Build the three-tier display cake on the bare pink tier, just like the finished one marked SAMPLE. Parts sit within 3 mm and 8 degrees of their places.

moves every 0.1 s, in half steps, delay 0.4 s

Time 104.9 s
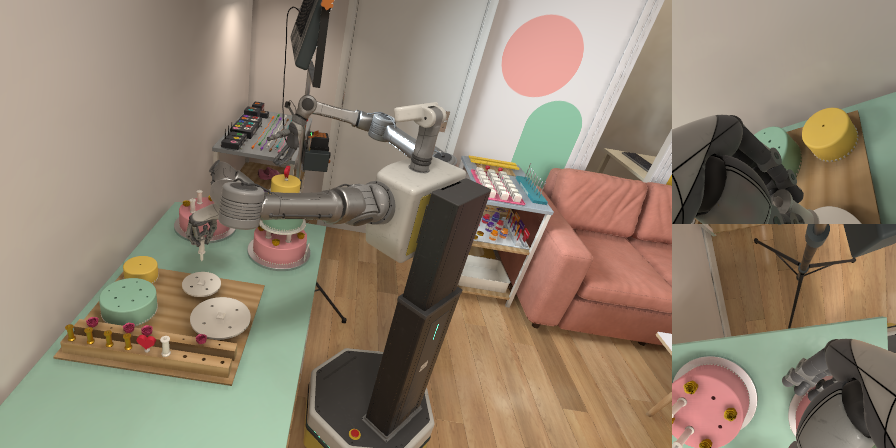C530 R457672682431541441531591527104t509490633i525612635m506613635r489613631e569641709 L415710565496600498592504538009t516464634i526441636m507437635r489453560e455639494

L490492611501516502500
L491492613501516502500
L490492611501516502500
L488492613501516502500
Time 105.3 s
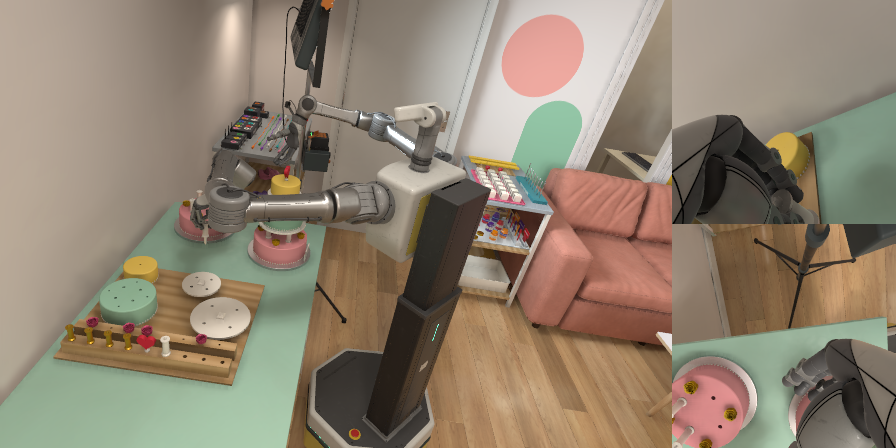C530 R457673682431541441531591527104t509490633i525612635m506613635r489613631e569641709 L412710588496600498596504527009t516464634i526441636m507437635r489453560e446650512

L488492613503518500500
L490494611501518502500
L489496607501516502500
L491502600503514503500
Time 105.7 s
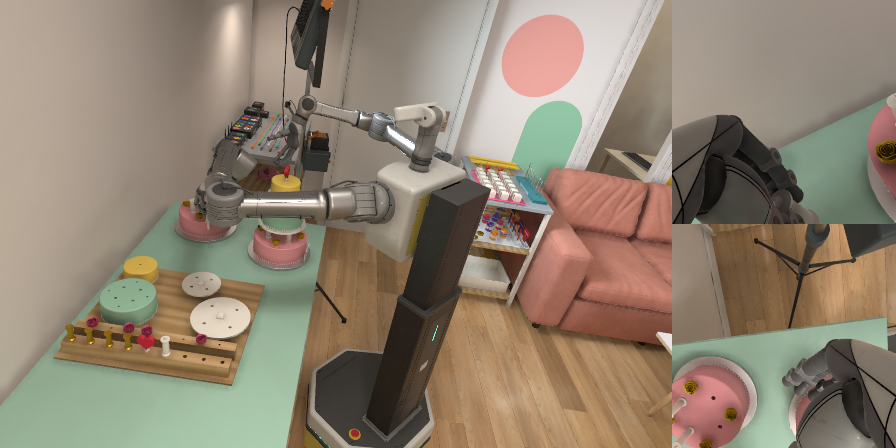C530 R457672682431541441531591527104t509490633i525612635m506613635r489613631e569641709 L409708612496600498599504516009t516464634i526441636m507437635r489453560e441655531

L494516572503510503500
L497526541501506502500
L497518515
L500506503503502500500
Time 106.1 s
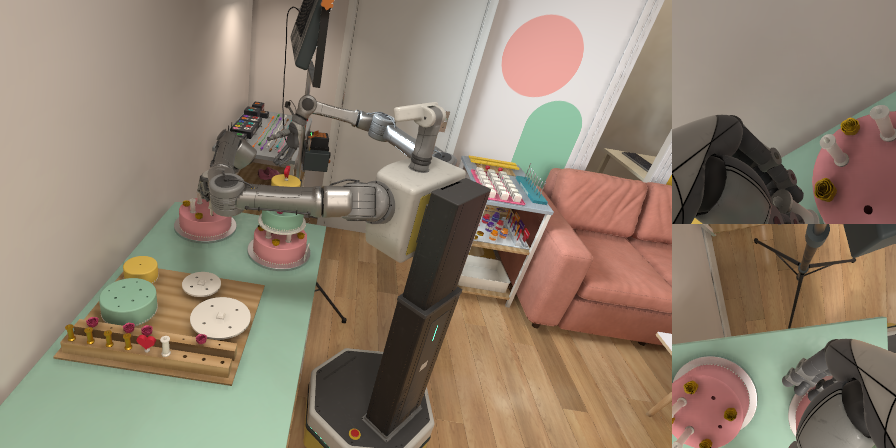C530 R457672682431541441531591527104t509490633i525612635m506613635r489613631e569641709 L406708635497600499600503504009t516464634i526441636m507437635r489453560e440658550

hold
L503498497
L504500499
L503508500
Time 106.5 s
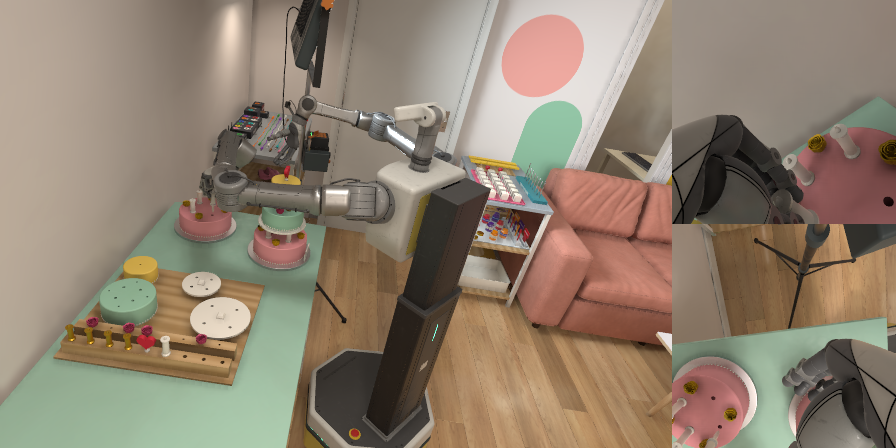C530 R457672682431541441531591527104t509490633i525612635m506613635r489613631e569641709 L405712643496600499600504500009t516464634i526441636m507437635r489453560e441660555

L500516500
L500524500
L502528499
L504530499
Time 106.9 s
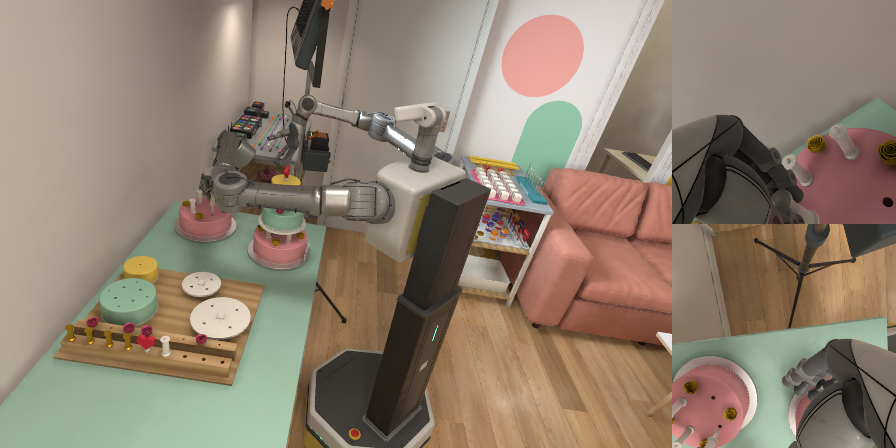C530 R457672682431541441531591527104t509490633i525612635m506613635r489613631e569641709 L405712643496600500600504500009t516464634i526441636m507437635r489453560e441660554

L504530499
L504528499
L503524500t501489497i499505498m499505498
L503516500t500496499i500502499m500502499
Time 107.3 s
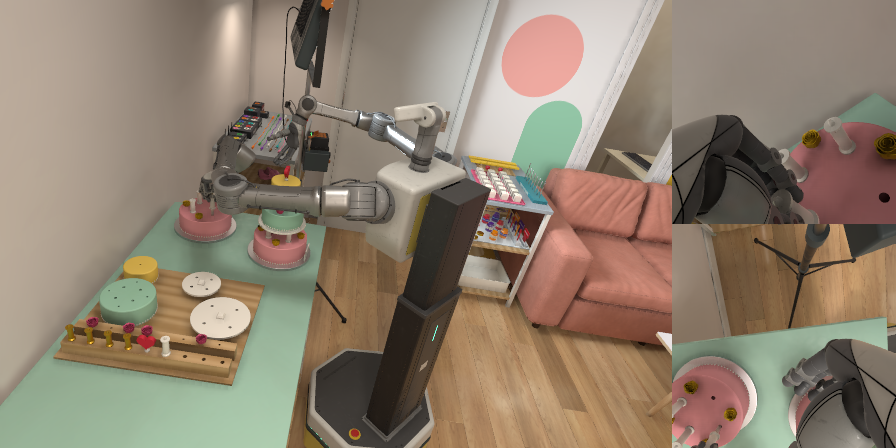C530 R457672682431541441531591527104t509490633i525612635m506613635r489613631e569641709 L404718643496600500600504500009t516464634i526441636m507437635r489453560e441663555

Lt500501500i500499500m500499500
hold
Lt500501500i499499500m500499500
Lt500501500i500499500m500499500
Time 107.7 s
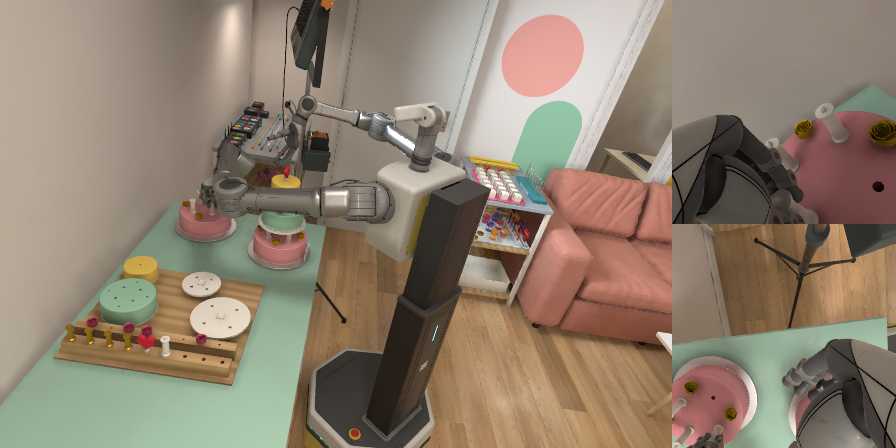C530 R457672682431541441531591527104t509490633i525612635m506613635r489613631e569641709 L405724643496600500600504500010t516465634i527441636m507437635r489453560e442665555

Lt500503500i500497500m500497500
Lt499507500i500491500m500493500r500501503
Lt499508500i499487500m500491500r500501505
Li499489500m500492500r500501506
Lr500501506
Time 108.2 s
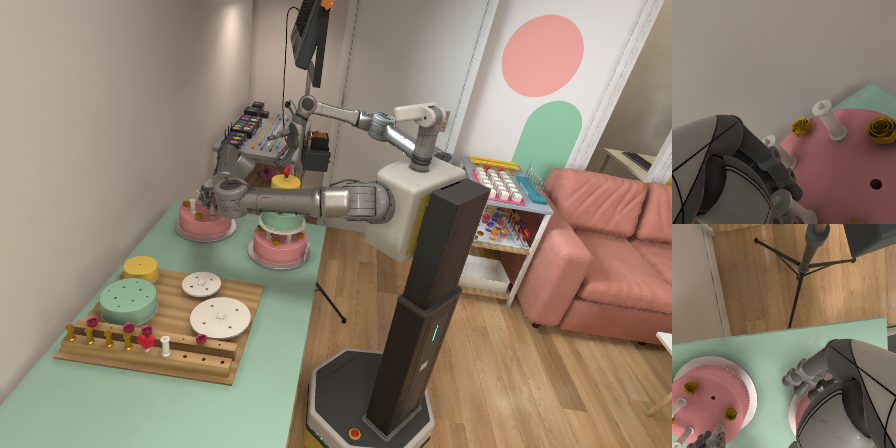C530 R457672682431541441531591527104t509490633i525612635m506613635r489613631e569641709 L405724643496600500600504500015t516467634i526438636m507435636r489453560e442665555

Lt500499500r500501505
Lt500499500r500502504
hold
L504492499
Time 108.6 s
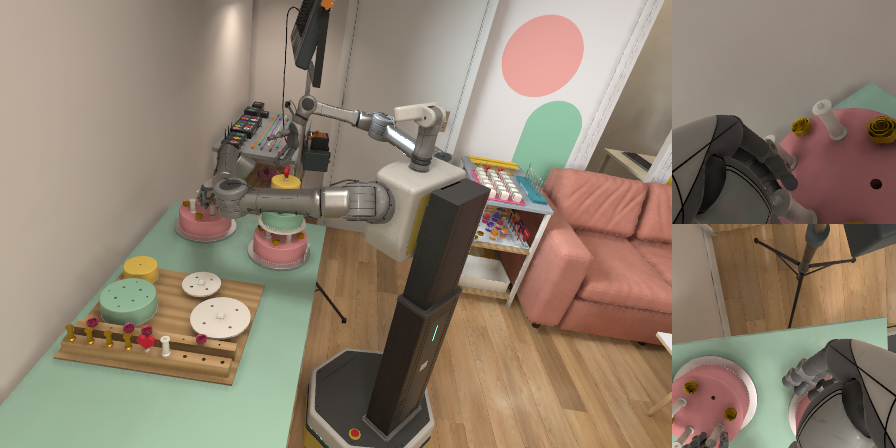C530 R457672682431541441531591527104t509490633i525612635m506613635r489613631e569641709 L405724643496600500600504500034t514475634i525425636m507425636r489455567e442665555

L503474497
L502452493t500501500i500499500m500499500e498490501
L505434471500494500500e495478481
L506434441500490500500
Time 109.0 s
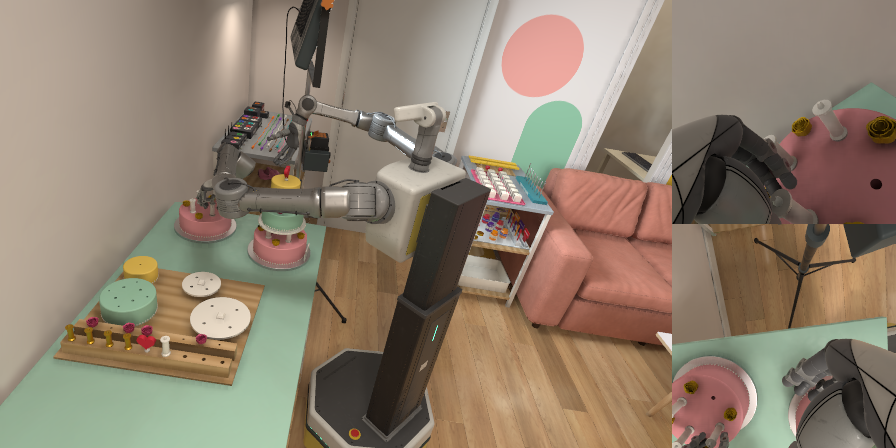C530 R457672682431541441531591527104t509490633i525612635m506613635r489613631e569641709 L405724643496600500600504500033t515474634i525425636m507425636r489457571e442665555

L506456413500486500500t500501500
L508482396500484500500
L508500386499482498500
L509504384499482498500
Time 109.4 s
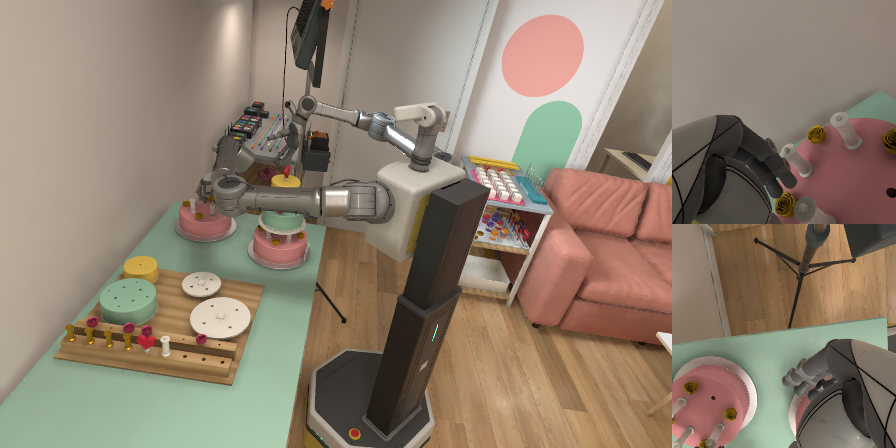C530 R457673682431541441531591527104t509490633i525612635m506613635r489613631e569641709 L405713637496600500600504503035t514475634i525424636m507424636r489457571e440660549

L508504386499482498500
L509502384497482500500
L509502384497480500500
L509504384499480498500
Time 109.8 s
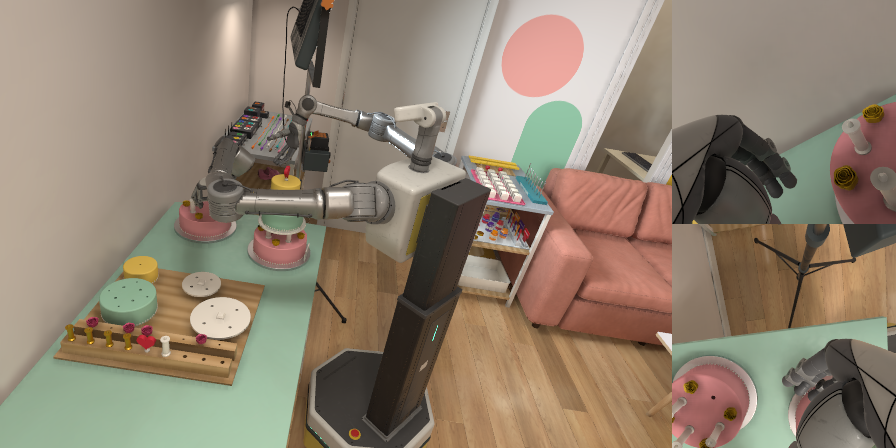C530 R457672682431541441531591527104t509490633i525612635m506613635r489613631e569641709 L406712615496600500599504515035t514475634i525424636m507424636r489457571e441656531

L508504386499482498500
L508504386500482500500
L509502384500482500500
L511502386499482498500
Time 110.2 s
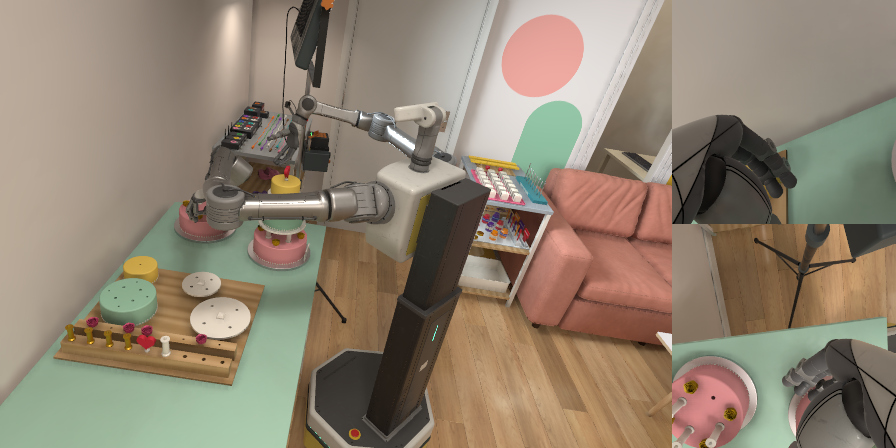C530 R457672682431541441531591527104t509490633i525612635m506613635r489613631e569641709 L407713591496600499596504528035t514475634i525424636m507424636r489457571e445651513

L509502387499482498500
L509502387499482498500
L508502386500482500500
L509502387498482501500
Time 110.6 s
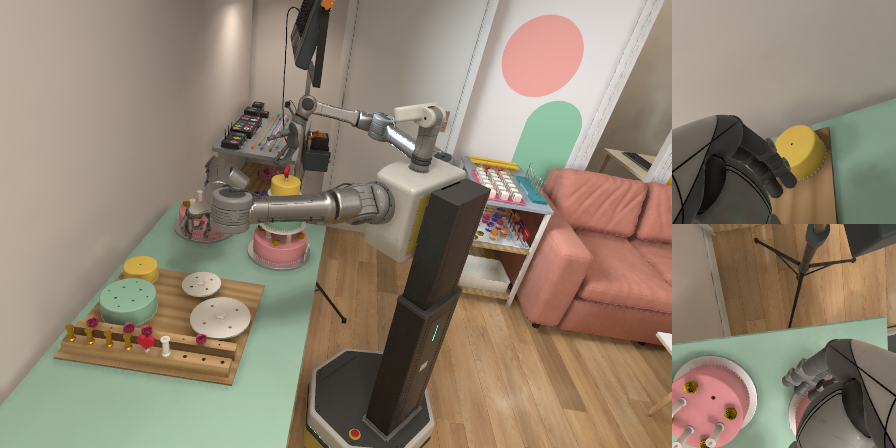C530 R457672682431541441531591527104t509490633i525612635m506613635r489613631e569641709 L409714568496600499592504540035t514475634i525424636m507424636r489457571e453641496

L509502387497480500500
L509502387499482498500
L507502388500482500500
L508502386500482500500
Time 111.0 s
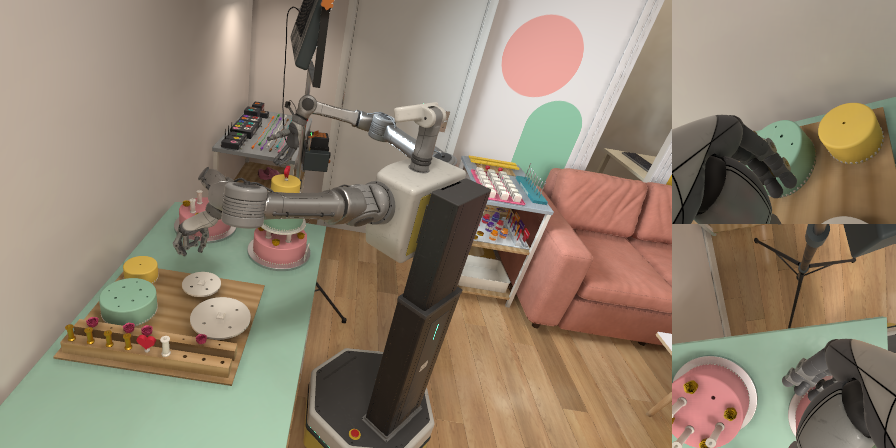C530 R457672682431541441531591527104t509490633i525612635m506613635r489613631e569641709 L410715544496600498586504551035t514475634i525424636m507424636r489457571e464628485

L508502386500482500500
L508500386500482500500
L509502387500482500500
L509502387497482500500
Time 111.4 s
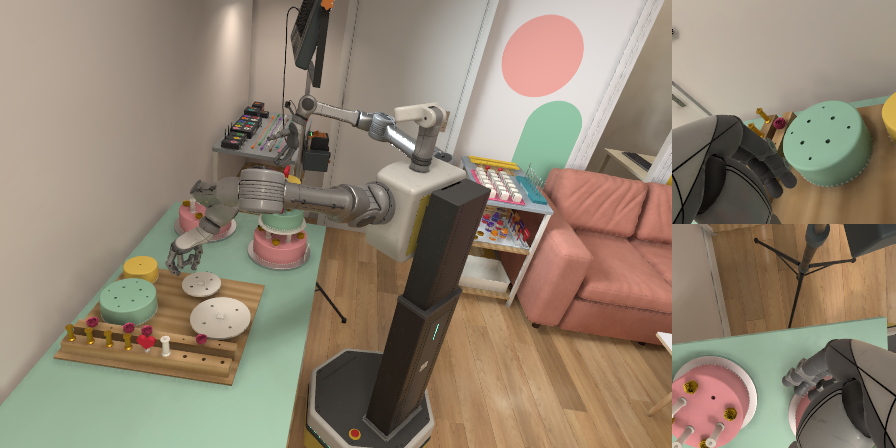C530 R457672682431541441531591527104t509490633i525612635m506613635r489613631e569641709 L411716521497600498578504562035t514475634i525424636m507424636r489457571e474615480

L509502387497482500500
L507502388498482501500
L510504392500482500500
L508506398500484500500
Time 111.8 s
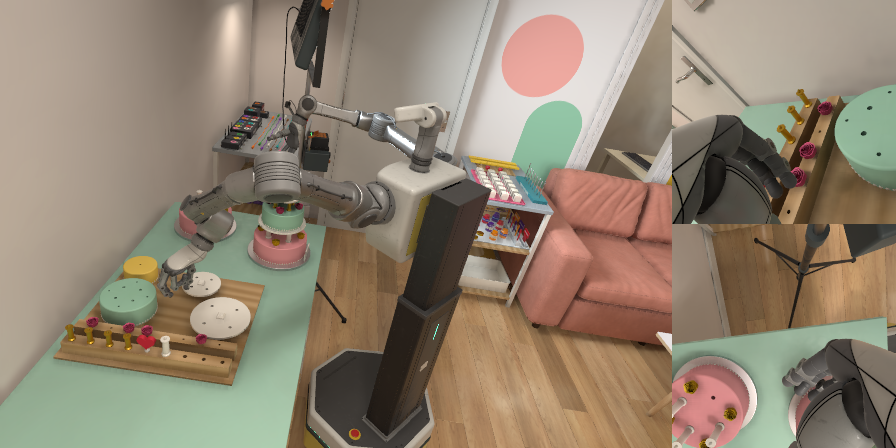C530 R457672682431541441531591527104t509490633i525612635m506613635r489613631e569641709 L413717498497600497570504571035t514475634i525424636m507424636r489457571e481606479

L507512422500488500500
L505516449498492501500
L505512475
hold
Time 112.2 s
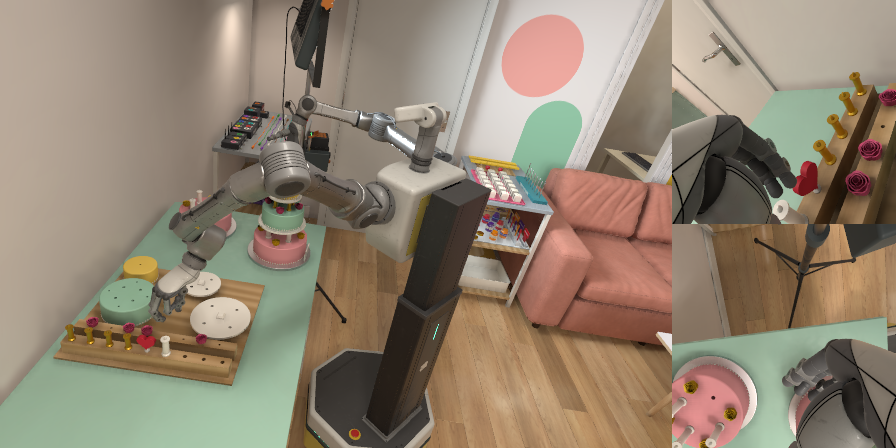C530 R457672682431541441531591527104t509490633i525612635m506613635r489613631e569641709 L414718475498600497561504579035t514475634i525424636m507424636r489457571e484602480

hold
hold
hold
L502516499
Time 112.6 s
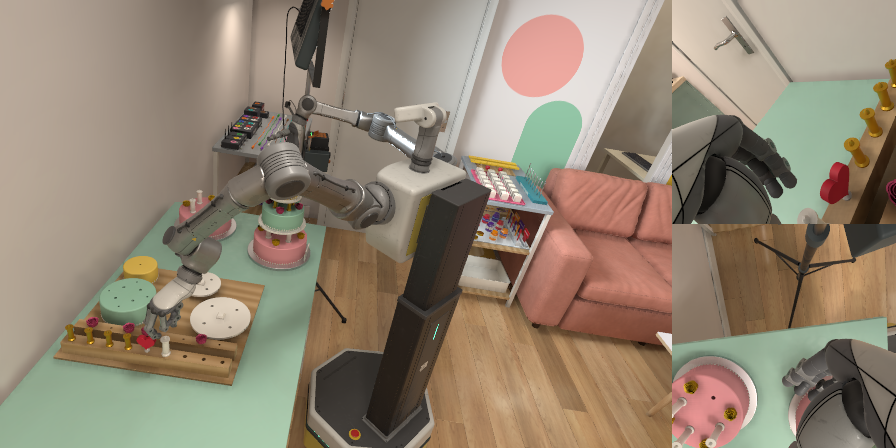C530 R457673682431541441531591527104t509490633i525612635m506613635r489613631e569641709 L414721468498600497558504582035t514475634i525424636m507424636r489457571e483603480

L502534499
L502544499
L503542500
L503536500
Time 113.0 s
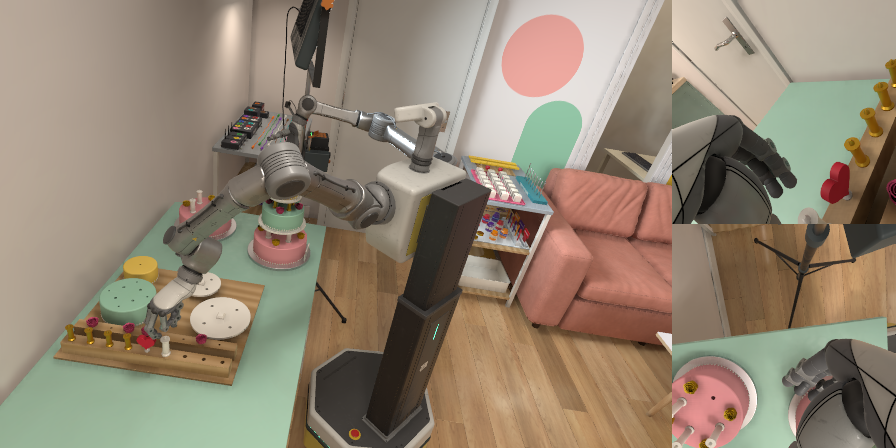C530 R457672682431541441531591527104t509490633i525612635m506613635r489613631e569641709 L414722468497600496558505582035t514475634i525424636m507424636r489457571e483604479

L504532499
L504520499
hold
hold
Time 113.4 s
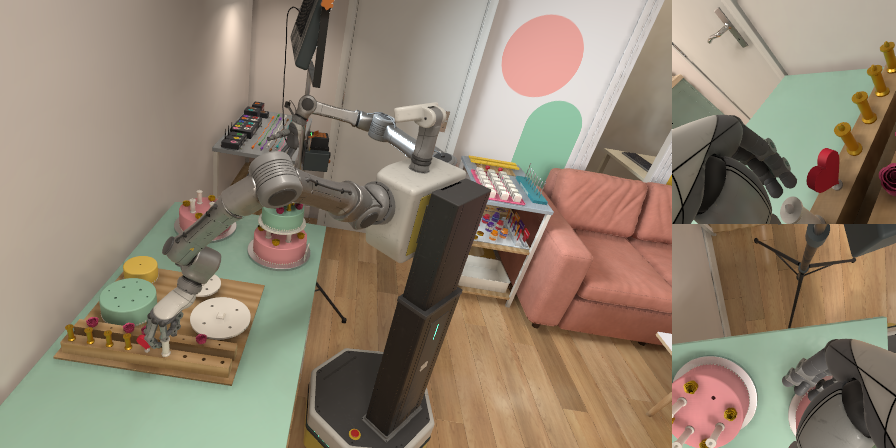C530 R457672682431541441531591527104t509490633i525612635m506613635r489613631e569641709 L414731468498600497558504582035t514475634i525424636m507424636r489457571e478610479

Lt500497500i500503500m500502500
Lt501494500i500507500m500506500
hold
Lt501495500i500507500m500506500
Lt501496500i500507500m500506500
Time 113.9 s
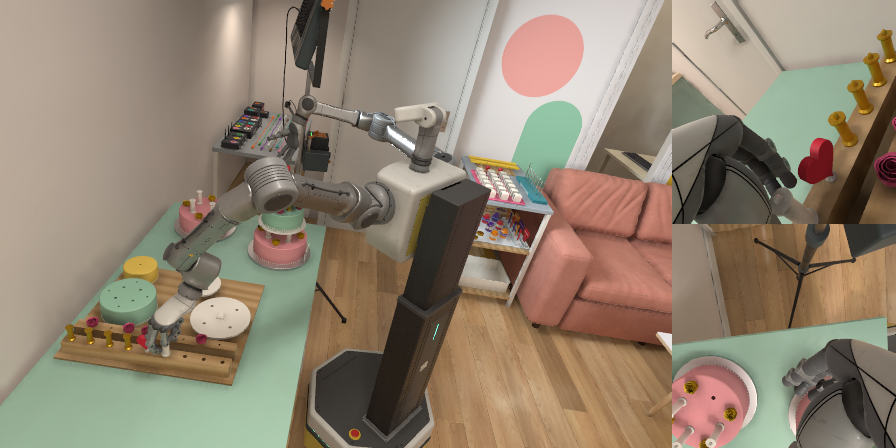C530 R457672682431541441531591527104t509490633i525612635m506613635r489613631e569641709 L414734468497600496558504582035t514475634i525424636m507424636r489457571e477612479

Lt501496500i500507500m500506500
Lt501496500i500507500m500506500
Lt501495500i500507499m500506499
Lt500500499i500502499m500506500
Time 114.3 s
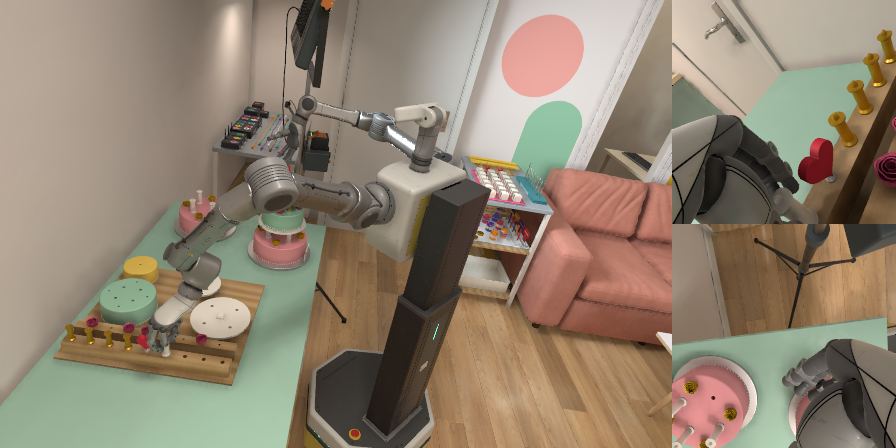C530 R457672682431541441531591527104t509490633i525612635m506613635r489613631e569641709 L414734468497600496558504582021t515469634i526432636m507431636r489457571e477612479

Lt500497499i499504499m500502499
Lt501491497i499505498m499502498r500500499
Lt501487497i499506498m499502498r500500497
L503494500t501488497m499503498
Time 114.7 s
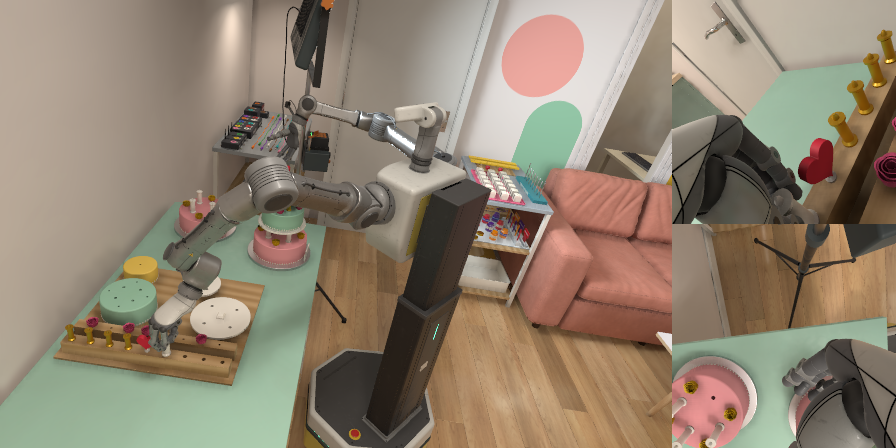C530 R457672682431541441531591527104t509490633i525612635m506613635r489613631e569641709 L414734468497600496558504582012t516466635i526439636m507437636r489457571e477612479

L503474500t501490497r500500497
L503454500t501490498i498507498m500504499r500500497
L503436503t501490498r500500497
L502430512t501490498r500500497
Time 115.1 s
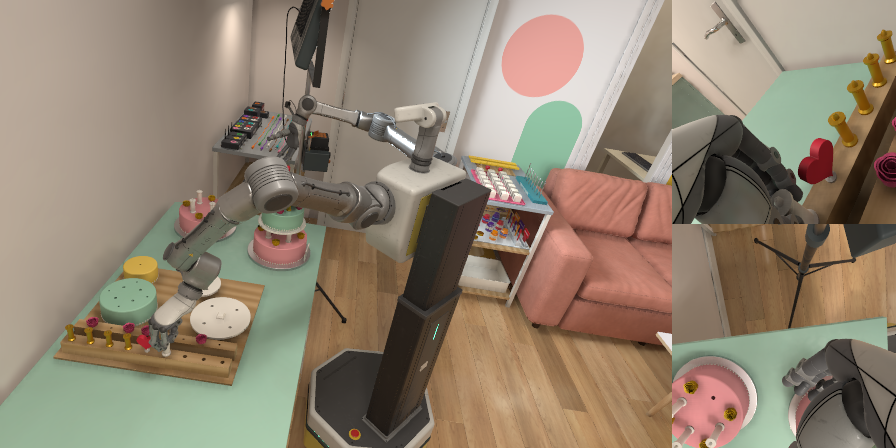C530 R457672682431541441531591527104t509490633i525612635m506613635r489613631e569641709 L414734468497600496558504582010t516465634i526439636m507438635r489457569e477612479

L501432543500506500500t501489496r500499497e527468499
L499442575502510499500t501489496m500504498r500499497
L498458599502514499500t501488496i498508497
L500476608500516500500t501487497m500505498r500499498
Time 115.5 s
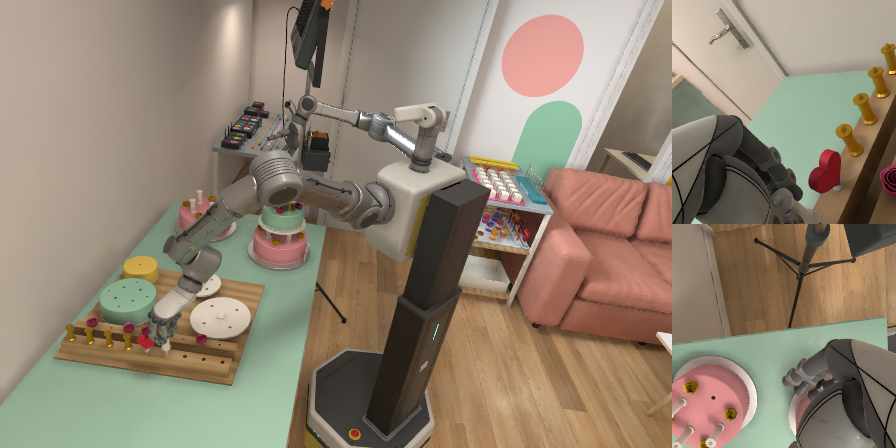C530 R457672682431541441531591527104t509490633i525612635m506613635r489613631e569641709 L414725469497600496558505582010t516465635i526439636m507438635r489457565e482604480

L498484615500516500500t501487497i498509497
L498484612500516500500t501487496r500499499
L499484614500516500500t501487496r500498499
L499482614501516502500t500487496
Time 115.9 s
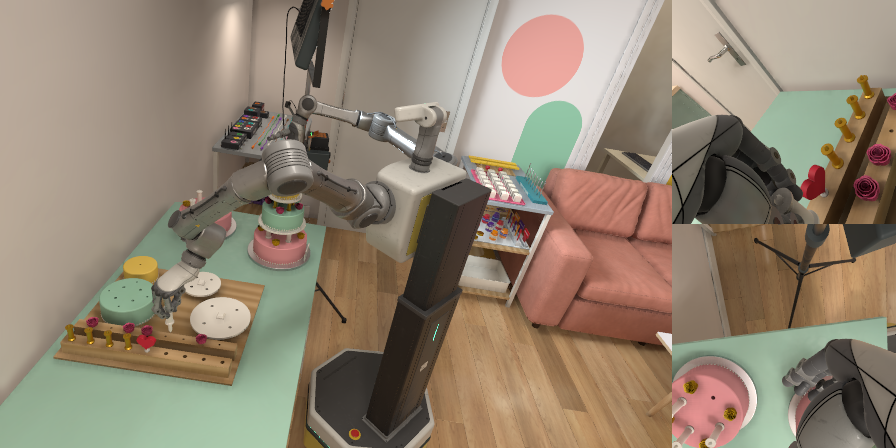C530 R457672682431541441531591527104t509490633i525612635m506613635r489613631e569641709 L414714485497600497564504577010t516465634i526439636m507439635r489456562e484602479

L499482614503516500500t500487496
L499484614502518499500t500487496
L497484613500518500500t500487496
L497484613500516500500t500487496
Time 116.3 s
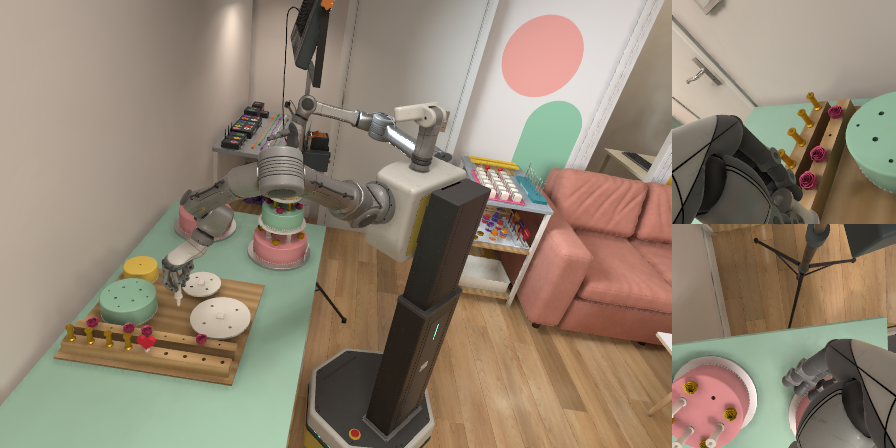C530 R457672682431541441531591527104t509490633i525612635m506613635r489613631e569641709 L413711508497600496572505569010t516464634i526439636m507439635r489454560e479607480

L498484615500516500500t500487496
L499484614501516502500t500487496
L499484614503516500500t500487496
L499482614502516499500t500487496
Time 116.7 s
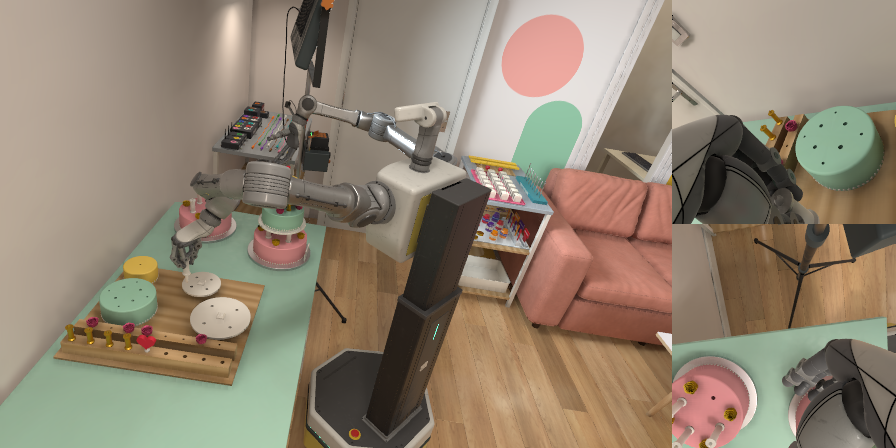C530 R457672682431541441531591527104t509490633i525612635m506613635r489613631e569641709 L412708532496600497580505560010t516464634i526439636m507439635r489453560e470619481

L499484614500516500500t500487496e440570572
L499484614501516502500t500487496
L499484614501518502500t500487496
L499482614501518502500t500487496
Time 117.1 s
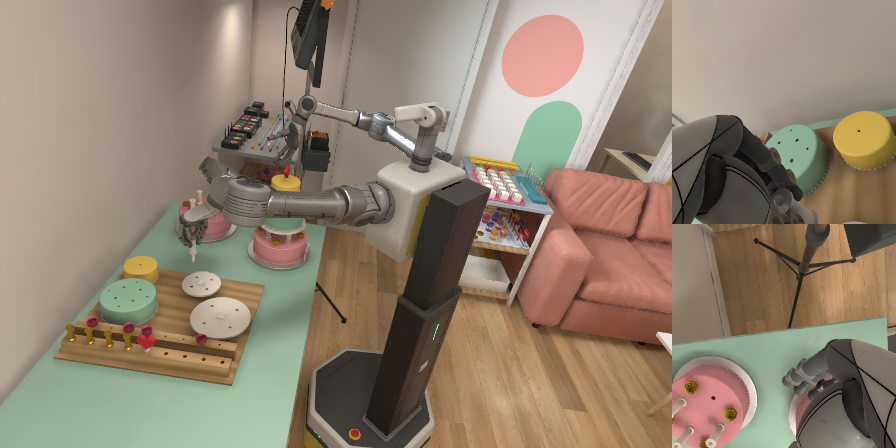C530 R457672682431541441531591527104t509490633i525612635m506613635r489613631e569641709 L411705555497600498586504551010t516464634i526439636m507439635r489453560e458636490

L499482614501516502500t500487496
L499482614501516502500t500487496
L499484614500516500500t500487496
L498484612500516500500t500487496
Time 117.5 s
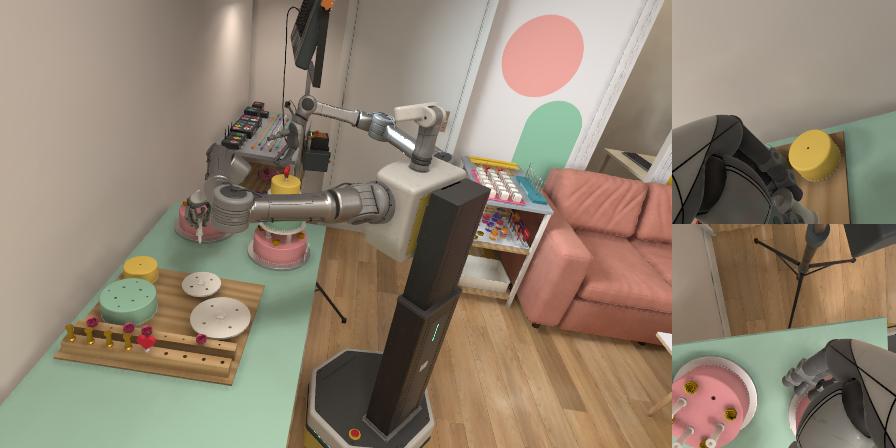C530 R457673682431541441531591527104t509490633i525612635m506613635r489613631e569641709 L410702579497600498592504540010t516464634i526439636m507439635r489453560e448646506

L498482612501516502500t499487496
L501482612501516502500t499487496e488496603
L501482612501516502500t499487496e491490597
L498484612501518502500t499487496
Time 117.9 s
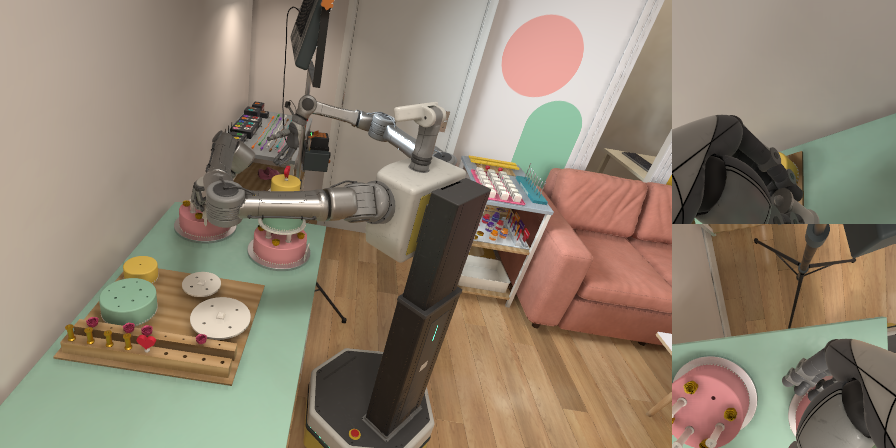C530 R457672682431541441531591527104t509490633i525612635m506613635r489613631e569641709 L409699602497600498596504529009t516464634i526439636m507439635r489453560e442652526

L498488612501518502500t499487496
L498494612501516502500t499487496
L500510611503516503500t499487496
L499528607504516502500t499487496
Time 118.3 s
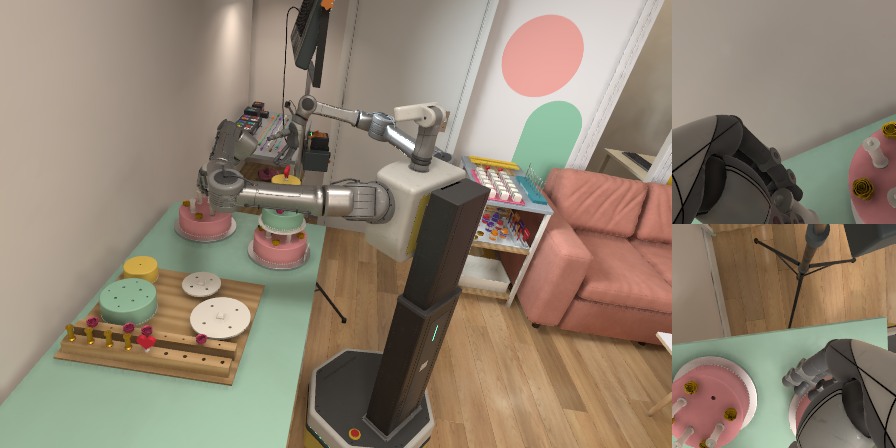C530 R457672682431541441531591527104t509490633i525612635m506613635r489613631e569641709 L408696626497600498598504518010t516464634i526439636m507439635r489453560e440651546

L498552589503514500500t499487496m500504498
L499568568501510502500t499487496
L500568541503506503500t499487496
L501554520t499487496
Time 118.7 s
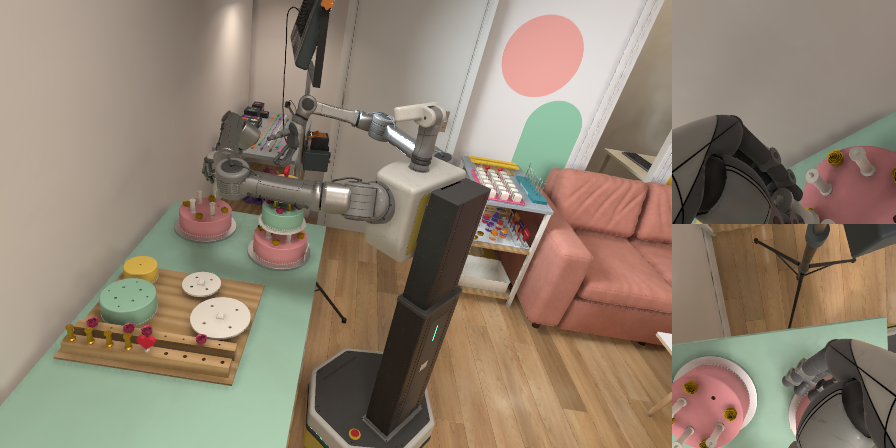C530 R457672682431541441531591527104t509490633i525612635m506613635r489613631e569641709 L407697649496600499600504506010t516464634i526439636m507439635r489453560e442652566

L500530503t499487496
L502510499t499487496
Lt499487496
Lt499487496
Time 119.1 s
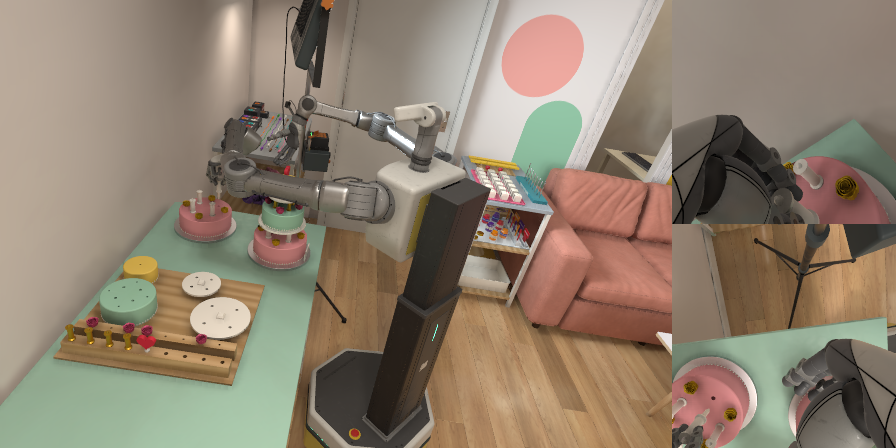C530 R457673682431541441531591527104t509490633i525612635m506613635r489613631e569641709 L406709663496600499600504500010t516464634i526439636m507438635r489453560e445658575

L502500499t499487496
L500508497t499487496
L500516497t499487496
L500524497t499487496
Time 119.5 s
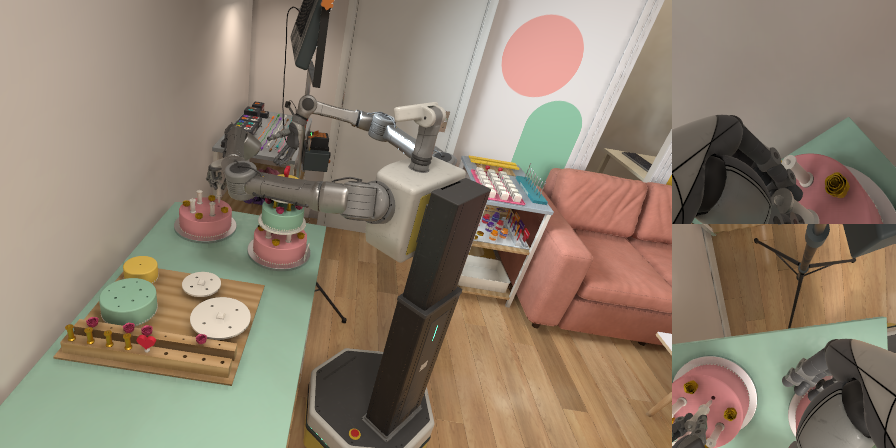C530 R457672682431541441531591527104t509490633i525612635m506613635r489613631e569641709 L406712663495600500600505500010t516464634i526439636m507438635r489453560e445659575

L502528499t499487496
L502530499t498487496e507526505
L503530497t498487496
L503530497t498487496
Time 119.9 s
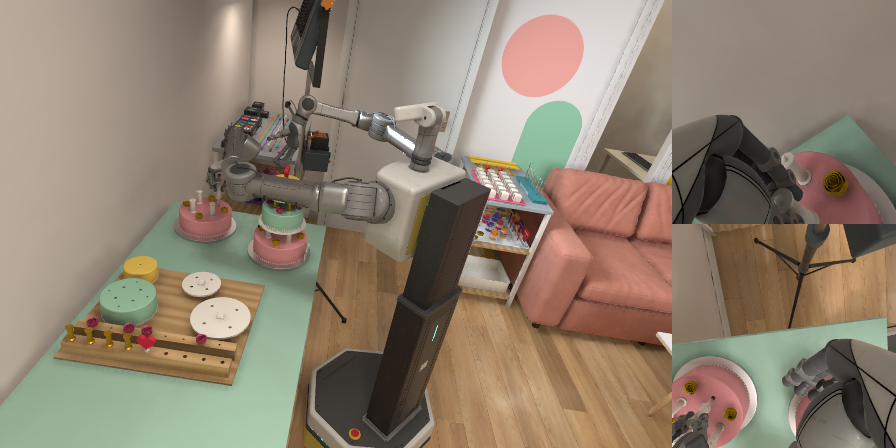C530 R457672682431541441531591527104t509490633i525612635m506613635r489613631e569641709 L406715663495600500600505500010t516464634i526439636m507438635r489453560e445661575

L504526499t499490497i499507497m500503498
L504516499t500497499i500502499m500501499
Lt500501500i500499500m500499500
hold
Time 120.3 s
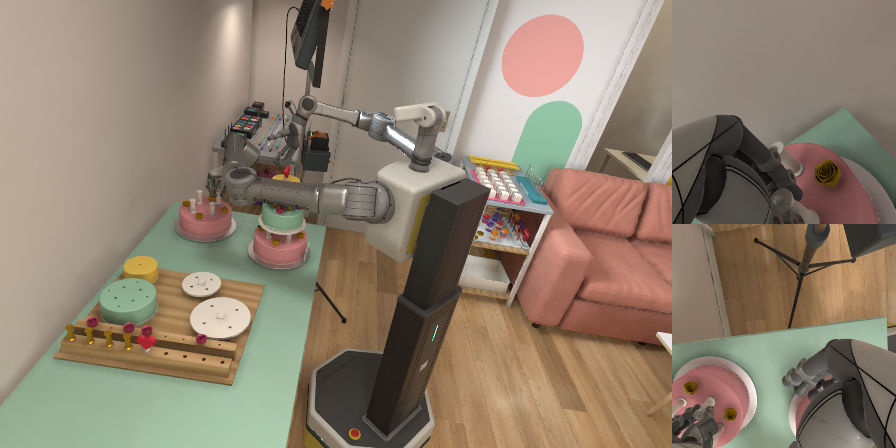C530 R457672682431541441531591527104t509490633i525612635m506613635r489613631e569641709 L406722662495600500600505500010t516464634i526439636m507438635r489453560e446665575

Lt500501500i499499500m500499500
Li499499500m500499500
Lt500503500i499497500m500497500
Lt499506500i500491500m500492500r500501503
